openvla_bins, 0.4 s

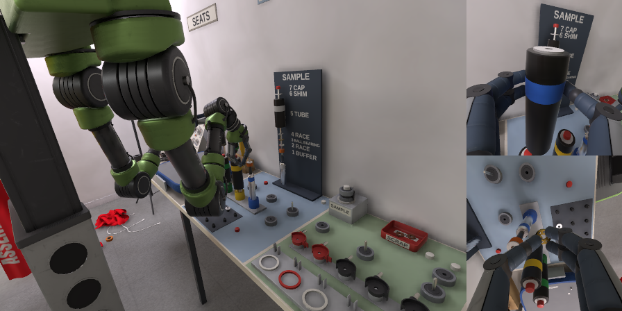R 30 25 1014, 12 93 34, -86 27 -43, 4, tips 0 -12 146, 12 9 147, -12 9 147. L -78 -172 1145, 96 -19 19, 24 31 -92, 42, tips 0 30 145, 12 -29 145, -12 -29 146. Base. Camera 624, -12 -93 -34

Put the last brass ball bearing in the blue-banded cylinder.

143 86 138 127 113 123 0 128 128 128 128 128 128 128 128 128 128 128 128 128 128 128 55 128 128 128 128 128 128 128 128 128 128 128 128
